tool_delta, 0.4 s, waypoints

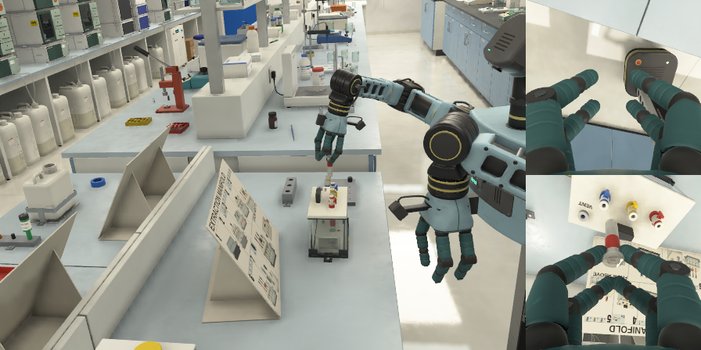R 140 533 1362, -30 95 -5, 19 1 -98, 8, tips 19 -12 130, 19 12 131, -19 5 128, -19 -5 128. L 260 481 704, 0 100 0, -11 0 99, 30, tips 19 23 131, 19 -23 131, -19 -23 131, -19 23 131. Base. Camera 798, -3 39 92, 100 7 0

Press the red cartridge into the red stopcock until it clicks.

R484572516498500498492t500522489i500466477m500473480r500528480 L500500500500500500501t500500500i500500500m500500500r500500500 B500500500
